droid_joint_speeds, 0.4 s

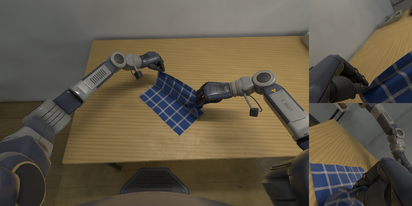R joints 74 54 -92 83 -68 72 87, 428 -199 902, 11 35 -93, 0 94 35, 0, tips 15 44 124, 22 51 126, 5 48 126, -13 48 122, -27 48 109. L joints 24 51 -71 59 99 -35 -49, 610 -31 910, 12 -46 -88, -57 70 -44, 0, tips 14 -48 124, 23 -55 127, 4 -50 127, -12 -47 122, -28 -49 109. Torso joints 634. Base. Head 0 60. Camera 101 -1 1478, 49 0 -87, 0 -100 0

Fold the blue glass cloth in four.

[0.09, -0.02, -0.36, 0.40, -0.46, -0.37, 0.36, 1.00, 0.000, 0.000, 0.000, 0.000, 0.000, 0.000, 0.000, 0.000, 0.000, 0.000, 0.000, 0.000, 0.000, 0.000, 0.000, 0.25, -0.02, -0.25, 0.17, -0.24, -0.11, 0.31, 1.00, 0.000, 0.000, 0.000, 0.000, 0.000, 0.000, 0.000, 0.000, 0.000, 0.000, 0.000, 0.000, 0.000, 0.000, 0.000, 0.000, 0.000, 0.000, 0.000, 0.00, 0.00]
